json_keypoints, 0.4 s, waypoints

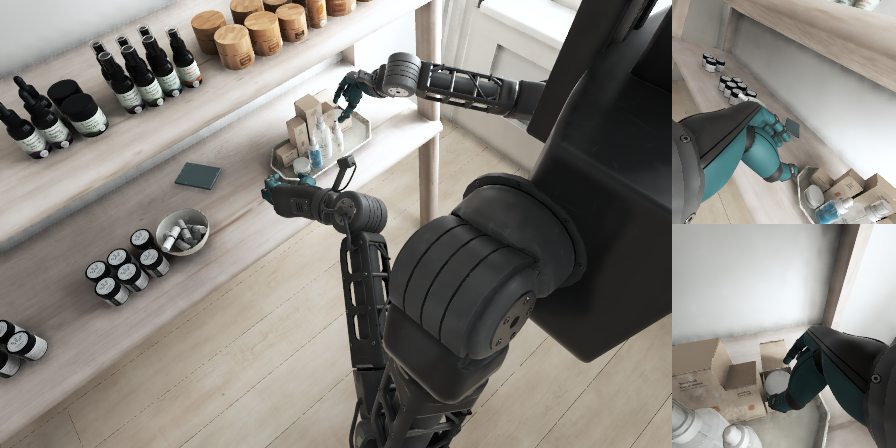R 630 -88 540, 29 48 -82, 87 -50 1, 36, tips 15 12 125, 15 82 125, 6 43 68, -10 41 61. L 476 174 611, 76 -42 -50, -48 -88 0, 36, tips 15 -21 125, 24 -72 125, 6 -72 125, -10 -40 66. Base. Camera -22 420 1258, 45 -32 -83, -65 -76 -6
{"right": {"points": [594.8, -145.9, 639.0, 605.6, -73.7, 539.7, 654.0, -101.6, 540.4], "thumb": [14.5, 11.8, 124.5], "index": [14.8, 81.8, 125.5], "middle": [6.1, 43.5, 68.5], "ring": [-10.3, 41.4, 60.6]}, "left": {"points": [385.1, 223.6, 671.1, 463.0, 149.0, 611.5, 489.8, 198.1, 611.4], "thumb": [14.8, -21.4, 124.5], "index": [23.6, -72.4, 125.1], "middle": [6.4, -72.2, 125.2], "ring": [-10.1, -40.2, 66.1]}, "base": [0.0, 0.0, 0.000]}

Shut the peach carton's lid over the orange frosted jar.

{"right": {"points": [604.0, -144.8, 663.9, 616.7, -80.8, 559.4, 666.1, -106.7, 564.6], "thumb": [14.7, 11.7, 124.5], "index": [14.8, 82.4, 125.5], "middle": [6.1, 43.5, 72.5], "ring": [-10.3, 40.4, 64.6]}, "left": {"points": [385.0, 223.2, 670.9, 463.0, 148.7, 611.3, 489.7, 197.6, 611.2], "thumb": [14.6, -21.5, 124.6], "index": [23.5, -72.4, 125.1], "middle": [6.3, -72.7, 125.4], "ring": [-10.1, -40.2, 66.2]}, "base": [-0.2, 0.0, 0.000]}
